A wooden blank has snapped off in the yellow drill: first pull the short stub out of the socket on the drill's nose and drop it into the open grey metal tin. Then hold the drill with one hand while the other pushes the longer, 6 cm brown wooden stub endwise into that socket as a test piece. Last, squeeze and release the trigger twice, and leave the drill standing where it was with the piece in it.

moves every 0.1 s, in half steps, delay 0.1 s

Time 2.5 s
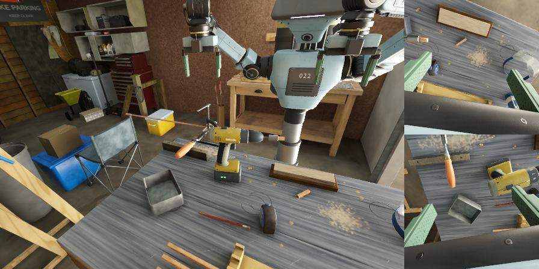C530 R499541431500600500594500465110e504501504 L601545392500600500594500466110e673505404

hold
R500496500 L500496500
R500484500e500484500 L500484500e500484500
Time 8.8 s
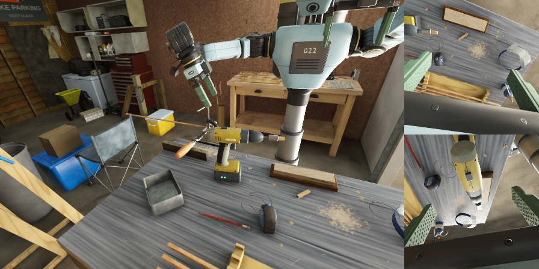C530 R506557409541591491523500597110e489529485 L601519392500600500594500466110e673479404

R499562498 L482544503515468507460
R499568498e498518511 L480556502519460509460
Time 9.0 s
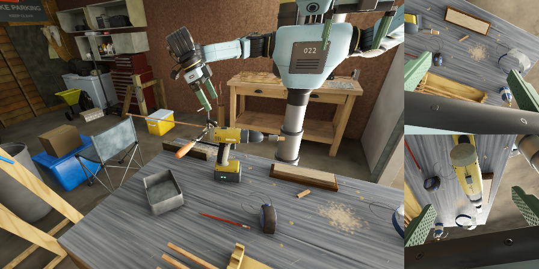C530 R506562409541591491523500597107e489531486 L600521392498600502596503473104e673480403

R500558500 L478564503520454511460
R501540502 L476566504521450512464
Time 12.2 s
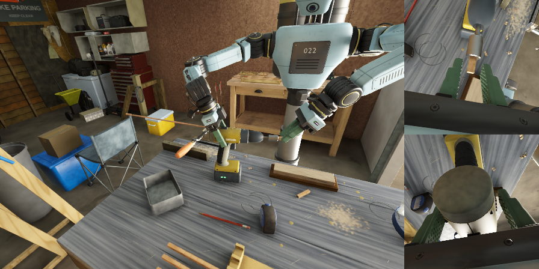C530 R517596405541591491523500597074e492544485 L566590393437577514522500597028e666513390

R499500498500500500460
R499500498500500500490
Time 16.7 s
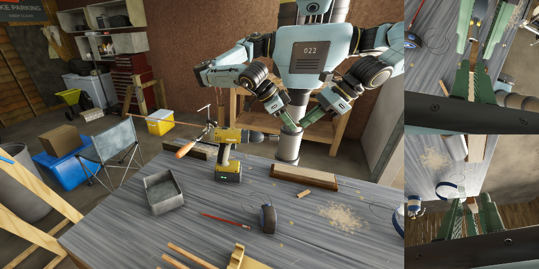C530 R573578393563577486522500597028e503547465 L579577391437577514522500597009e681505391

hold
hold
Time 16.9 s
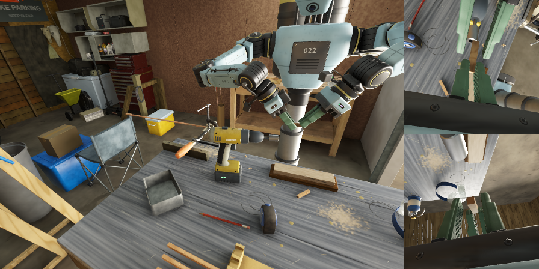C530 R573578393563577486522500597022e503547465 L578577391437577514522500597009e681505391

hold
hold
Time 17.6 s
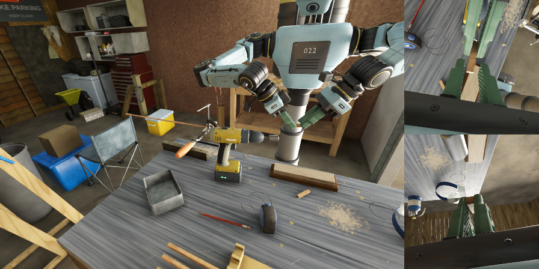C530 R573578392563577486522500597009e503547465 L579577391437577515523500597029e681506391

hold
hold
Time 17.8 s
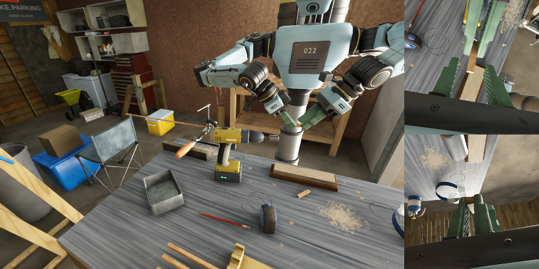C530 R573578393563577486522500597009e503547465 L579577391437577515523500597038e681505391

R496498501 L503498498
R479488505 L519494496
R456478507498500501500e481480518 L541490493500498500500
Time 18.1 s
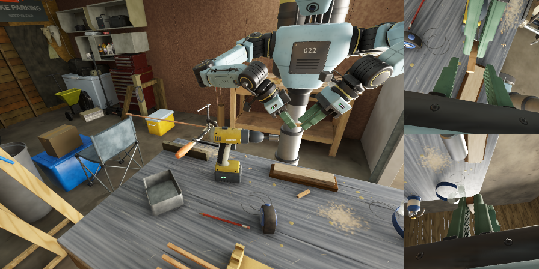C530 R573578393563577486522500598009e502547465 L579577391437577515523500597038e681506391

R426472506495496511500 L565504491500490497500
R400472500494492519500 L579526494501482492500
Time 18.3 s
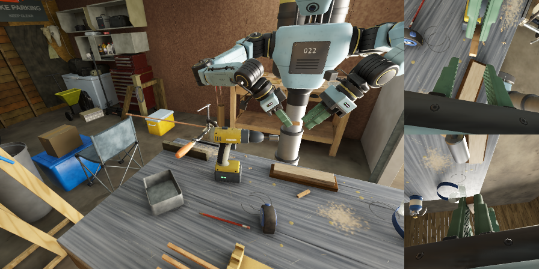C530 R568576393562577485522500598009e500545467 L583575390437577514522500598038e686505392

R379478492492488527500 L579554494502474489500
R372484487491488533500 L570574492501468487496e507472510
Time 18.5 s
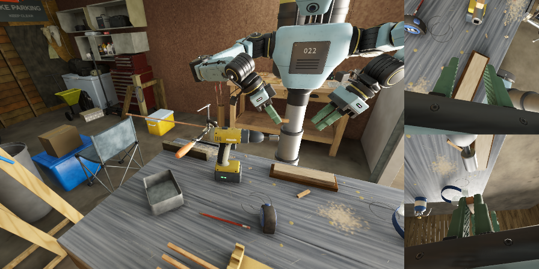C530 R558573393558580485519504598009e498542470 L591578389439578510516499599038e692503393

R392490488492490530500 L542574490501470487500e469472505
R417494490493492522500 L515564490500476490500e431470502
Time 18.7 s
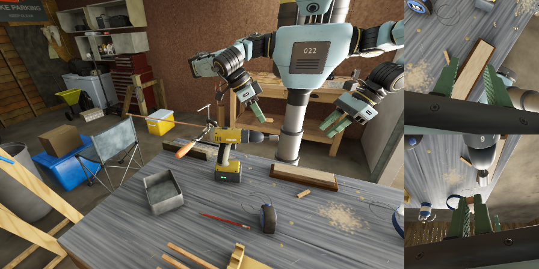C530 R544571392549586485514509599009e497538471 L599586388441581503504498600034e693500395

R430498491494492519500 L502558486501478492500e436492496
R424498490493492522500 L496560483501478492500e473542482
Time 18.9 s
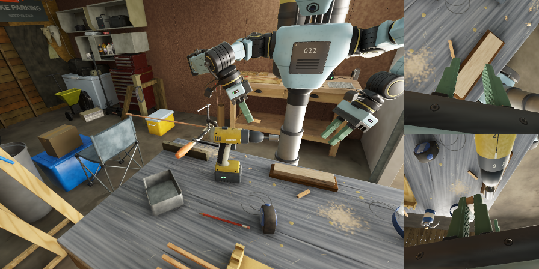C530 R534570391542590484510513599009e496536472 L601593387444583498495498600034e686497395

R402508486491490529500 L483580475502472489500e497606468
R380516482488486535500 L470594467501466487500e500642468
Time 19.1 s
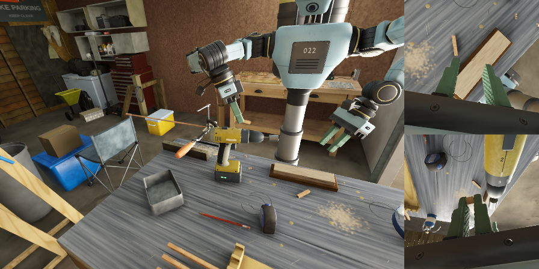C530 R526570390535592483505516599009e496534472 L601600386447585495487498599034e682500393

R368532483489486540500 L463590465499466488500e489638481
R368544485489486540500e497500502 L464574469500472490500e475612493
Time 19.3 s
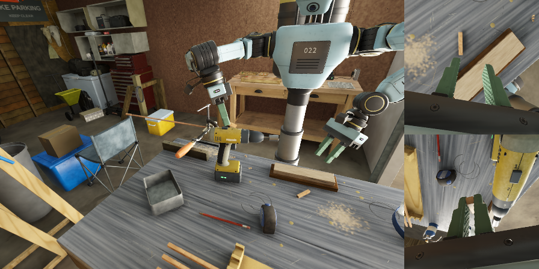C530 R513572388524595481498520598009e495533472 L598610382452587489475498597034e682515389

R375554485488486538500e497506507 L472554481500480493500e470572499
R382562485486486536500e497514507 L484534487499488496500
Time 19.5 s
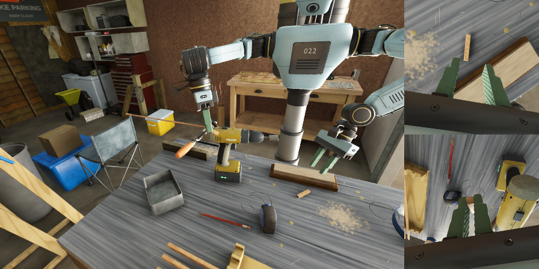C530 R499576387511597478489523597009e495533473 L594618379457589485464499593034e679528389

R386570484488486535500 L493516493499494498500
R388574483489486537500
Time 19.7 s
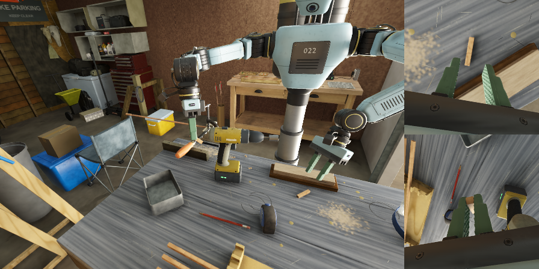C530 R486583385500596474481526595009e495534473 L592623377460590482460500592034e676532389

R393574482488486538500
R399576485486486536500
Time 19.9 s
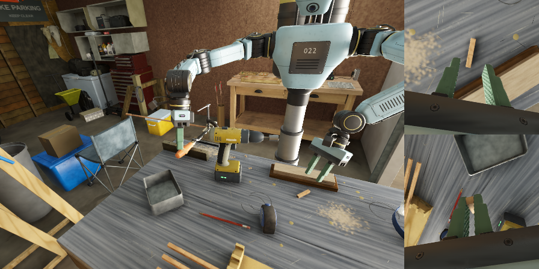C530 R473591383489595470472526592009e495537473 L591623377460590482459500591034e676532389

R418582487488486535500
R443582489489488532500 L500500500
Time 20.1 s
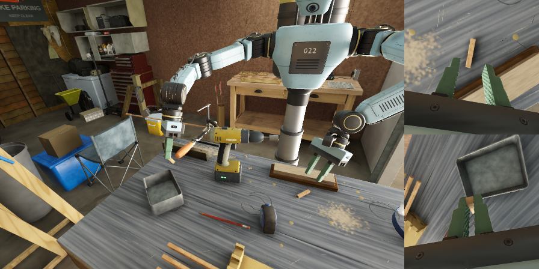C530 R462599382478591465464526590009e497541472 L591623377460590482459500591034e676532389

R473568492492492523500
R492550496493494515500
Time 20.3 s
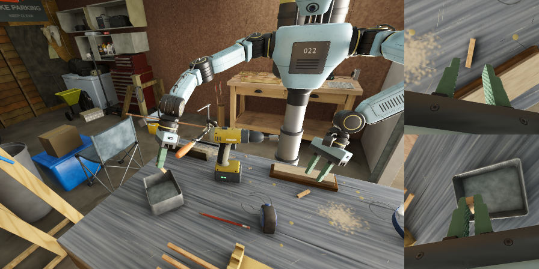C530 R455607381469586461457524587009e498545471 L591623377460590482459500591034e676532389

R500524497
R502508499
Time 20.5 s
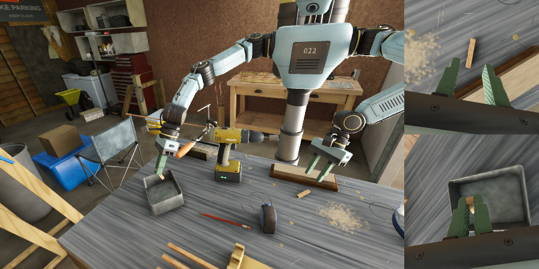C530 R454613380464583458453523585009e499548471 L591623377460590482459500591034e676532389

R502502499500500500500
hold
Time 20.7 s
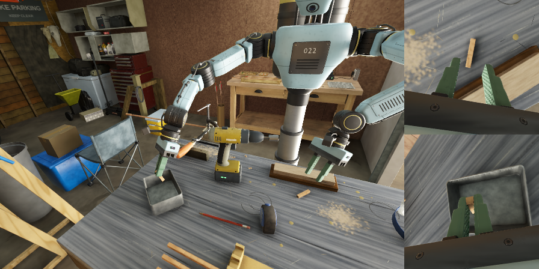C530 R454614380464583457453524585009e499549471 L591623377460590482459500591034e676532389

R500504500 L500506500500500500496
R500516500 L496522498
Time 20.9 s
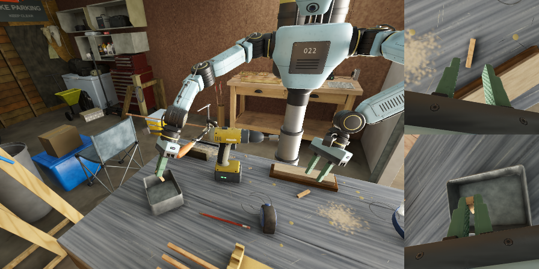C530 R454614380464583457453523585009e499549471 L591623377460590482459500591034e676532389

R500532500 L492542496500498500500
R502544499 L489558495500496500500
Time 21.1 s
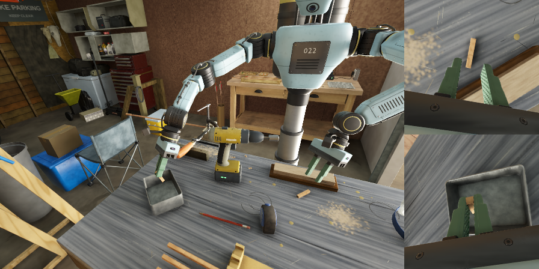C530 R454615380464583457453523585009e500550471 L591625377460590482459500591030e675534389

R500548500 L489564495
R501540502 L490552497500498500500
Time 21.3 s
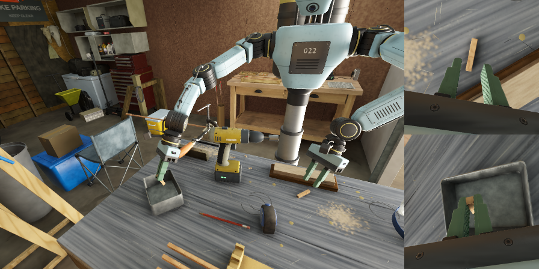C530 R454620380464583457453523585009e502552469 L590631376460590481458500591030e673539390

R500526500 L496534498e482520505
R502514499 L497516500e490506502
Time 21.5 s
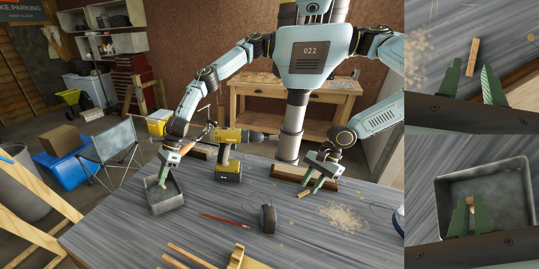C530 R454625380464583457453523585009e504554468 L589637376460590481457500590030e671544391

R500504500
L501500502
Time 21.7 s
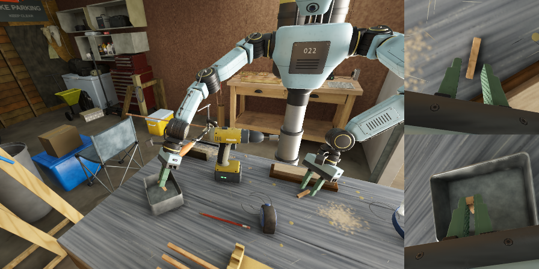C530 R454627380464583457453523585009e505555467 L589639376460590481457500590030e669544391

L501500502
R500500500500500500525 L500502500500500500492
